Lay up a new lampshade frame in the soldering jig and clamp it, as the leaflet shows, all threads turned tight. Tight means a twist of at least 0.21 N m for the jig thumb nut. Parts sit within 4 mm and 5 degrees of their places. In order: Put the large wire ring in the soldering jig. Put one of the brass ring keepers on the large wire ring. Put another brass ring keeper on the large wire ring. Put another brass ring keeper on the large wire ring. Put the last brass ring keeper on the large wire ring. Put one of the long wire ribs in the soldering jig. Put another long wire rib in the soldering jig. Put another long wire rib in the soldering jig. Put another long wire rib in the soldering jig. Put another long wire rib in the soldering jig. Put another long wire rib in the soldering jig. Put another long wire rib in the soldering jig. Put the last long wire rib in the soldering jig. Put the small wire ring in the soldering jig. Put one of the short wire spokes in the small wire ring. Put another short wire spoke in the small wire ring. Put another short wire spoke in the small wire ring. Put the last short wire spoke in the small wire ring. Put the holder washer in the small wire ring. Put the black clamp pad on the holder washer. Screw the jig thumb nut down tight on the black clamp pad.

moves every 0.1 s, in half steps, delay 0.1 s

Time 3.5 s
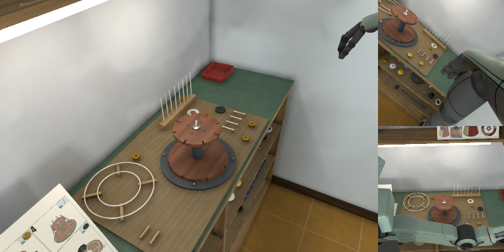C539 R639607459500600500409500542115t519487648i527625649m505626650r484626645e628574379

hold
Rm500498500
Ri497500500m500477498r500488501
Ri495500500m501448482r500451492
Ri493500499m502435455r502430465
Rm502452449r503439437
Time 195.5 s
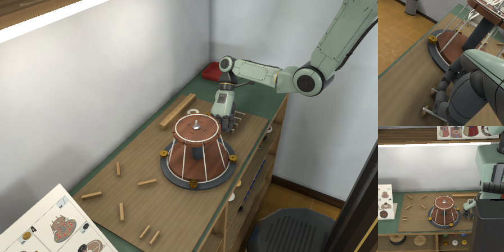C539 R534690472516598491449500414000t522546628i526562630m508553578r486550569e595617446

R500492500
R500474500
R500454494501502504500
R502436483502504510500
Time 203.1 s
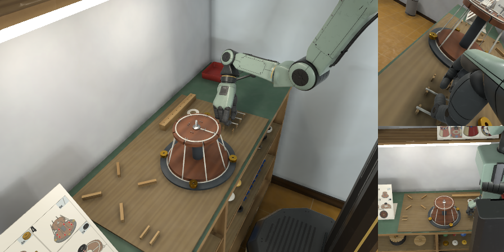C539 R537690482515598490449499414004t523540629i524574631m508552590r487548580e593615452

hold
R500500500
Rt499500500
hold
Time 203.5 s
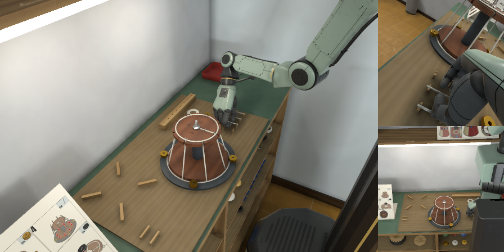C539 R537690482516598491449500414004t523540629i524574631m508552590r487548580e593615452

hold
hold
Rt500499500
Rt500503500i501496500
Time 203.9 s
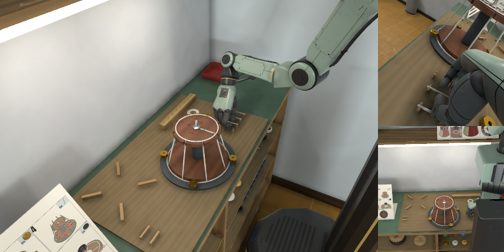C539 R537690482516598491449500414004t522540628i524574631m508552590r487548580e593615452

Rt500504500i501495500
Ri501495500
Rt500503500i500495500
Rt500503500i500495500
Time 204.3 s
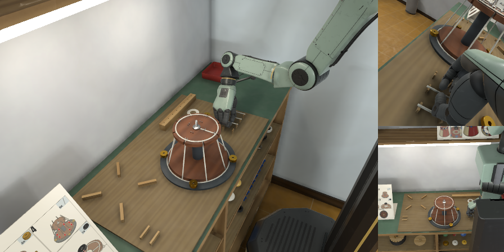C539 R537690482516598491449500414000t522543628i525569631m508552590r487548580e593615452

Rt500503500i500495500
Rt500504500i501496500
Rt500504500
Rt500500499i500498499m500500499r500500499
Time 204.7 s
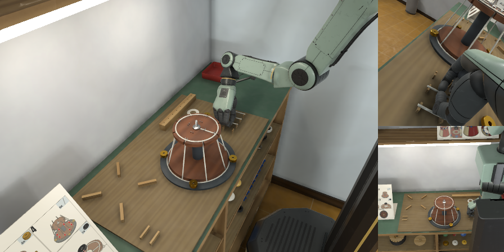C539 R537690482516598491449500414000t522546629i525564631m508552590r487548580e593615452

Rt500502498i500497497m500500497r500500497
Rm500499496r500500496
Rt501504499i501496499m500500496
Rm500500496r500500497
